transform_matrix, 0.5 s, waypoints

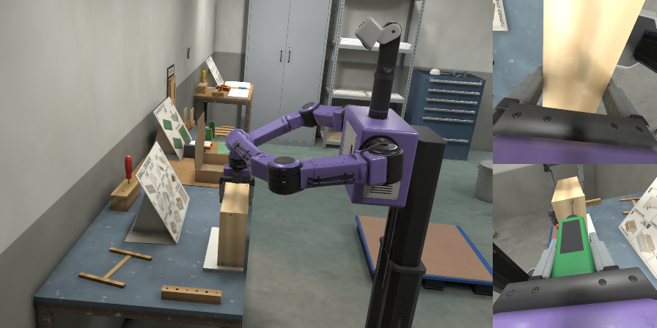R 503 -293 206, 1 97 -23, 100 -1 1, 46. L 492 7 209, 0 0 -100, -100 -1 0, 90. Base. Camera 436 1530 878, 2 -94 -33, -100 -4 7
right matrix: -0.006 1.000 0.007 0.503 0.231 -0.005 0.973 -0.293 0.973 0.008 -0.231 0.206; gripper: 0.046
left matrix: 0.009 -1.000 -0.005 0.492 -1.000 -0.009 0.004 0.007 -0.004 0.005 -1.000 0.209; gripper: 0.090
base: 0.000 0.000 0.000

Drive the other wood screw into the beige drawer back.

right matrix: 0.003 1.000 0.000 0.502 0.231 -0.001 0.973 -0.280 0.973 -0.003 -0.231 0.207; gripper: 0.036
left matrix: 0.003 -1.000 -0.005 0.491 -1.000 -0.003 0.000 0.003 0.000 0.005 -1.000 0.212; gripper: 0.079
